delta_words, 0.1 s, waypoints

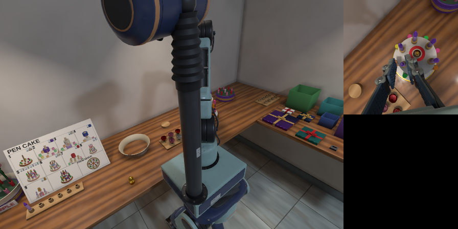R 146 528 1139, -1 89 46, 100 -1 4, 23. Base. Camera 773, -6 53 85, 99 11 0

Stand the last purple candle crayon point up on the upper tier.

R left 14 up 48 near 12 ccw 1 open 3 B500500500
